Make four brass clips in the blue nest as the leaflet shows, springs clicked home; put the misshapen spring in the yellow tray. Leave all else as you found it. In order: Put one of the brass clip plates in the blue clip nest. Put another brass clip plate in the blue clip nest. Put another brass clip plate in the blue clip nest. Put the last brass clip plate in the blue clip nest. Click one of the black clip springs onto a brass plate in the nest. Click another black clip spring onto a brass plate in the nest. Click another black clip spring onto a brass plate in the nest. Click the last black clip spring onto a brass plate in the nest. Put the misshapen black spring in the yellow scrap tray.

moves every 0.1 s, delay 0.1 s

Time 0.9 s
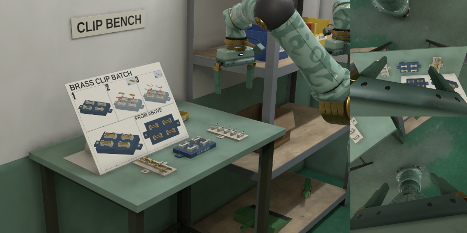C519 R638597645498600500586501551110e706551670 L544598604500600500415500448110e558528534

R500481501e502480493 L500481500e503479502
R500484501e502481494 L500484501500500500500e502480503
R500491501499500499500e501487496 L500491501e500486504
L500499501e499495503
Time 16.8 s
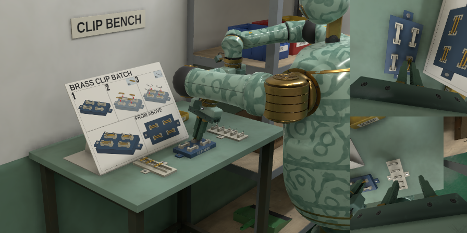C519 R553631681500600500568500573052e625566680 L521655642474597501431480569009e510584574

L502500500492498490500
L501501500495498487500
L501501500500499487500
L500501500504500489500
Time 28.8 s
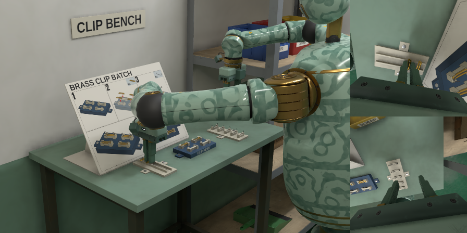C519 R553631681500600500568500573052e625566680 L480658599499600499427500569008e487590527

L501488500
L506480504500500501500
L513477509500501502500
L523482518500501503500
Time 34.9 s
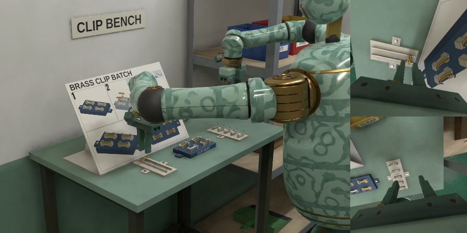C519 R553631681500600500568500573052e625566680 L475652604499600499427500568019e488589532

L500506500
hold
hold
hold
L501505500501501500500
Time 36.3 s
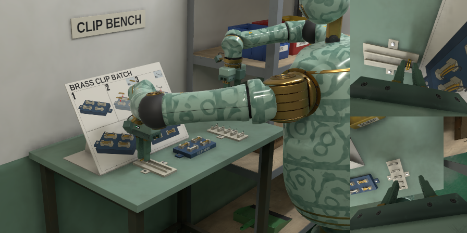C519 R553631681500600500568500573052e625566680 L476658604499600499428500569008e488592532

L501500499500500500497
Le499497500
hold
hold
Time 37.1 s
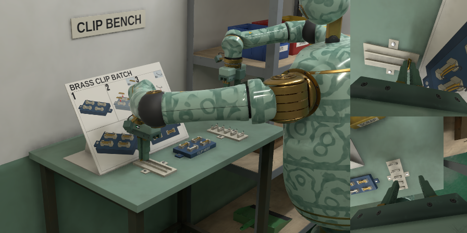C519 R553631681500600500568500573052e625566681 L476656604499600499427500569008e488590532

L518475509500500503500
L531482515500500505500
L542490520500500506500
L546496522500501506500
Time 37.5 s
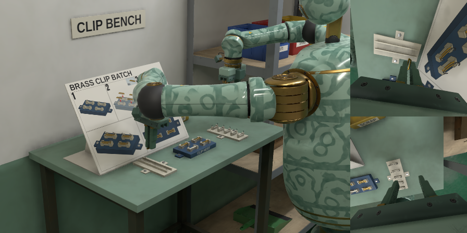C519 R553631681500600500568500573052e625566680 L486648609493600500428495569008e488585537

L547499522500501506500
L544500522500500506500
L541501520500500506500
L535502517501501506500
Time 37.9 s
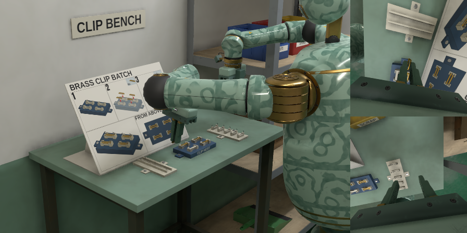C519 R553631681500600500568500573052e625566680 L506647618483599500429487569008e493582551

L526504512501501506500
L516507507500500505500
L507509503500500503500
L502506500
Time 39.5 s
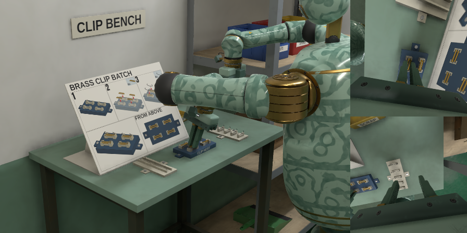C519 R553631681500600500568500573052e625566680 L516654623473596501431480570008e497585559

L502500500496499495500
L502500500492498490500
L502500500494498487500
L501501501500499487500
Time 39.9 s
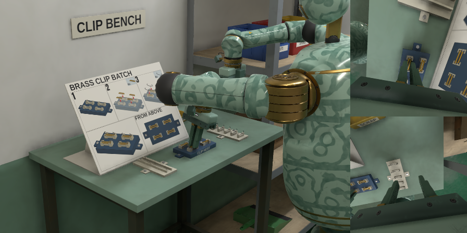C519 R553631681500600500568500573052e625566680 L516655623483598493428492569008e498586560

L501501501505500489500
L500500500507500492500
hold
hold
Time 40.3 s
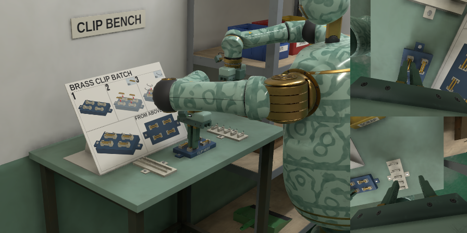C519 R553631681500600500568500573052e625566680 L516655623498600499427499569008e495589554

hold
L501500500500500500510
hold
hold
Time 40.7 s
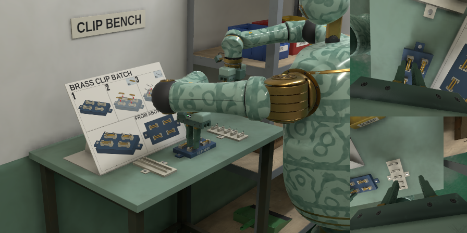C519 R553631681500600500568500573052e625566680 L516655623498600499427499569018e495590554

hold
L500498500
L500493500
R501500499 L499486499
R502502495 L494478494
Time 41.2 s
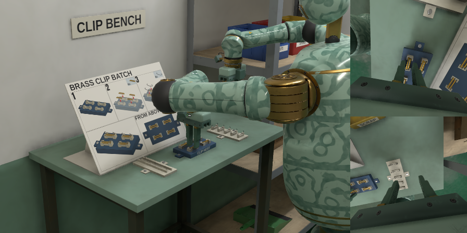C519 R553631681500600500568500573052e625566681 L516653623498600499427499569018e495588554

R503505491 L487474487
R504510484 L477480478
R505514478 L467488470
R507518472 L462495466500500499500
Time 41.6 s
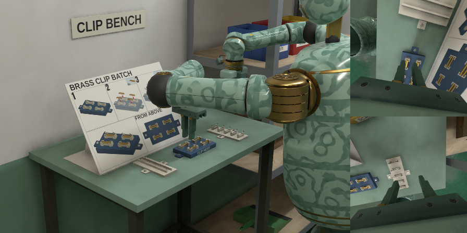C519 R555635676500600500568500573052e626568681 L508645616498600499427499569018e490583543

R508520469 L462498466
R509521470 L464500467500500500500
R508520472 L467500469
R507518476499499500500 L472500473
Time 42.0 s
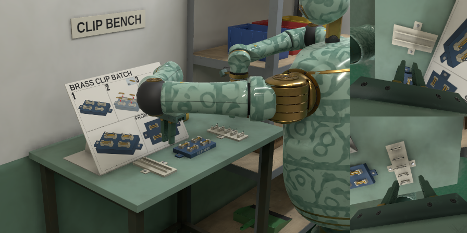C519 R558644663500600501568500573052e626573682 L491644602499600500427500569018e486584527

R505515482 L477499479
R503513490 L483499486
R501510496 L489500490
R501505499500500501500 L495500495
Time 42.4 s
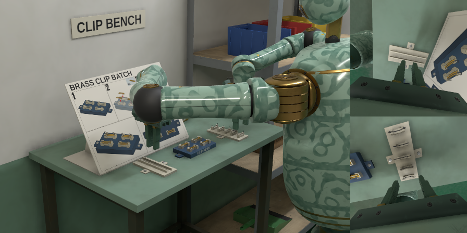C519 R559650657500600500567500574052e624576682 L482644594499600499427500569018e486584520

hold
L501499500500500501500
hold
hold
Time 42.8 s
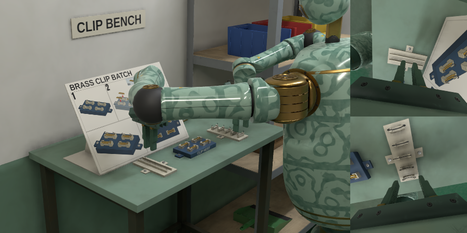C519 R559651657499600500567501574052e625576682 L481644593498600499427499569018e486584520

R500505500
R501510500
R501510500
R501506500
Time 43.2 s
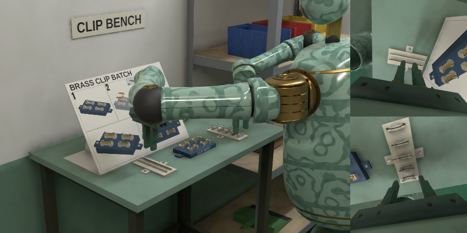C519 R560654657499600500567501574052e625578682 L481644593498600499427499569018e486584520

hold
R500500500
hold
hold
R501499500500500500486
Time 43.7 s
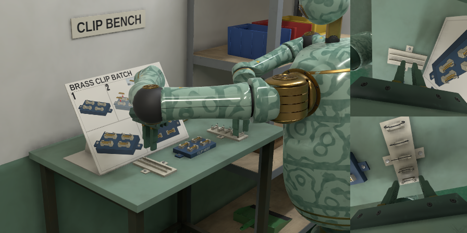C519 R559655657499600500567501574052e624579682 L481644593498600499427499569018e486584520

hold
hold
hold
R500500499
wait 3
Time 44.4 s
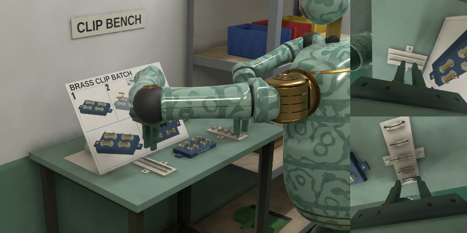C519 R560655657499600500567501574040e624579682 L481644593498600499427499569018e486584520

R501494500500500500490
R499487499
R493481496
R486479492
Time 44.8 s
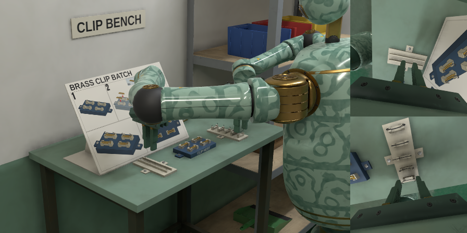C519 R558650656499600500567501574039e624576681 L481644593498600499427499569018e486584520

R475483486
R465490481
R460496479
R459499478
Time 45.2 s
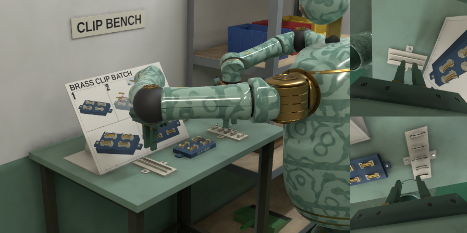C519 R544645649500600500567500574039e610574675 L481644593498600499427499569018e486584520

R460500477
R460500478
R459499478
R459499478
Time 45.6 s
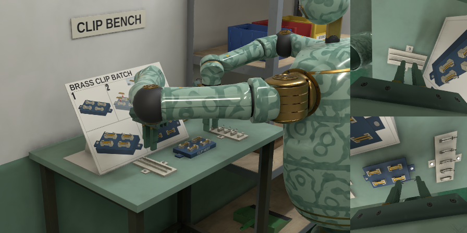C519 R526645639500600499567500574039e593576663 L481644593498600499427499569018e486584520

R462500479501501500500
R465501481
R470502484
R476503487
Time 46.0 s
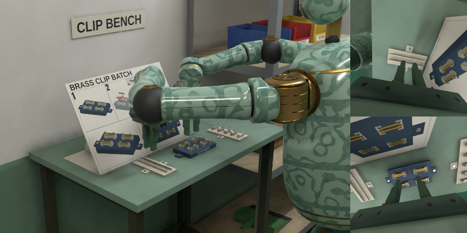C519 R511646631501600500568499573039e579578647 L481644593498600499427499569018e486584520

R487506493
R495508498
R499506500
R500502500
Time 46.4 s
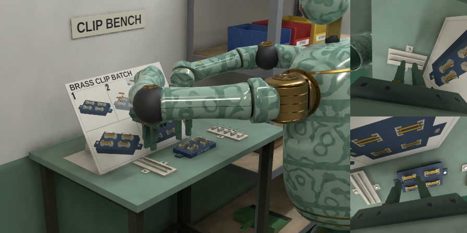C519 R507649629501600500568500573039e577581642 L481644593498600499427499569018e486584520

hold
hold
R502501500500500501500
R503504499499499502500
R503505499
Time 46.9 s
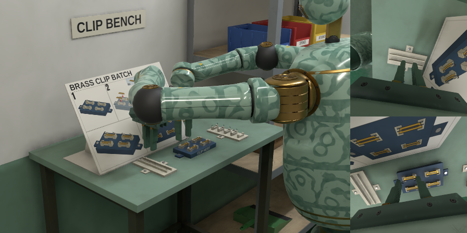C519 R507649629499600500568500573039e577581643 L481644593498600499427499569018e486584520

R501504500
R500502500
hold
R501500500
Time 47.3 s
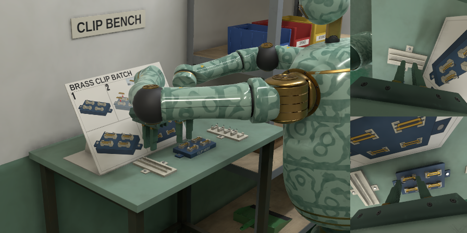C519 R507651629499600499567501574039e578582644 L481644593498600499427499569018e486584520

hold
hold
hold
R501501499
R501503499500501500500
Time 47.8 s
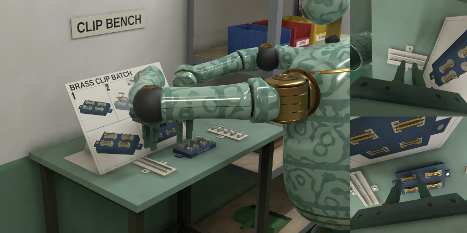C519 R507651629499600499567502574039e578582644 L481644593498600499427499569018e486584520

R500504500
R500504500
R501504500
R501506500
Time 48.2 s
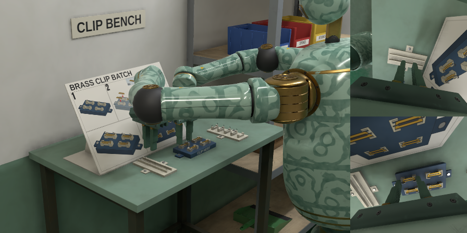C519 R507653629499600499568501573039e578583643 L481644593498600499427499569018e486584520

R501507500
R501508499
hold
hold
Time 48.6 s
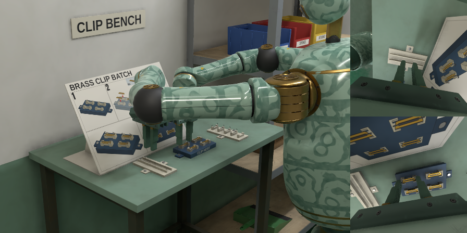C519 R507653629498600500568501573039e577583643 L481644593498600499427499569018e486584520

R501503500
R501500500
hold
hold
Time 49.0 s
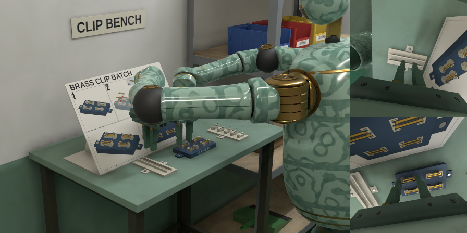C519 R507653629499600499568501573039e578583643 L481644593498600499427499569018e486584520

R501500499500500500514
hold
R500499500
hold
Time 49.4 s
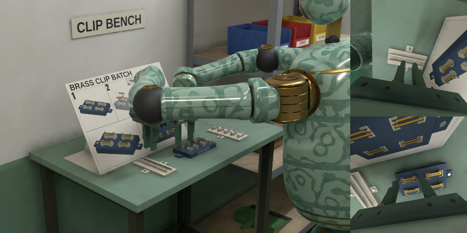C519 R507653629499600499568501573053e578583643 L481644593498600499427499569018e486584520

R501498500
R501493500
R502488501
R511486508
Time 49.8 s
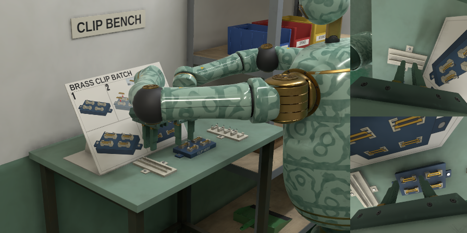C519 R508651629499600499568501573053e578581644 L481644593498600499427499569018e486584520

R523487516
R533491524e528492539
R539496528
R542499529
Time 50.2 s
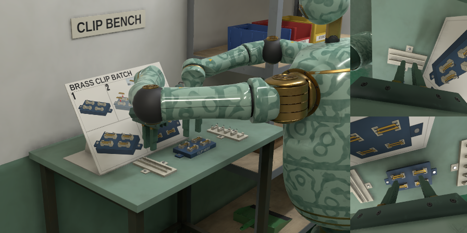C519 R518646637498600499568502573053e589577660 L481644593498600499427499569018e486584520

R543500530
R544500531
R542500530
R540500528
